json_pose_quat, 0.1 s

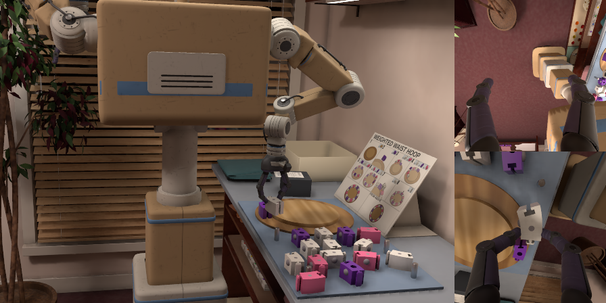R 109 -315 877, 1 0 -100, -16 99 0, 28, tips 0 -22 145, 0 23 146. L 298 280 1288, 0 0 -100, 0 -100 0, 126, tips 0 75 146, 0 -74 147. Base. Camera -1326 162 1390, 95 -21 -23, -21 -98 4
{"right": {"position": [0.109, -0.315, 0.877], "rotation": [0.007, -0.080, 0.997, 0.001], "gripper": 0.028, "thumb": [0.000, -0.022, 0.145], "index": [0.000, 0.023, 0.146]}, "left": {"position": [0.298, 0.280, 1.288], "rotation": [0.000, 1.000, 0.000, -0.001], "gripper": 0.126, "thumb": [0.000, 0.075, 0.146], "index": [0.000, -0.074, 0.147]}, "base": [0.000, 0.000, 0.000]}

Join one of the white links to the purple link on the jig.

{"right": {"position": [0.158, -0.326, 0.873], "rotation": [0.001, -0.111, 0.994, -0.001], "gripper": 0.013, "thumb": [0.000, 0.009, 0.130], "index": [0.000, -0.021, 0.121]}, "left": {"rotation": [0.001, 1.000, 0.000, -0.001]}}
